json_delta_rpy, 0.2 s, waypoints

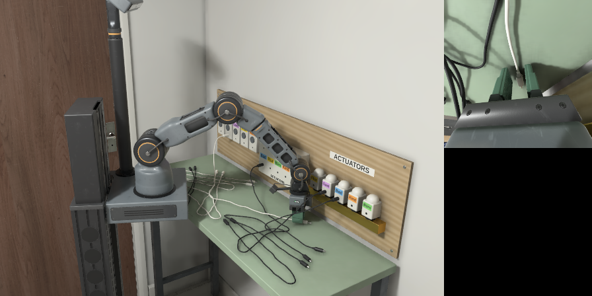R 585 -105 22, 3 -2 -100, 42 91 0, 27. Base. Camera 158 -1516 837, 10 93 -35, 99 -10 0

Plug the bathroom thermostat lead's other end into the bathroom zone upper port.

{"arm": {"position": {"x": 0.0, "y": 0.0, "z": -7.1}, "rotation": {"roll": 0.0, "pitch": -0.1, "yaw": 0.1}}, "base": {"forward": -0.2, "left": 0.0, "turn_left": 0.0}}
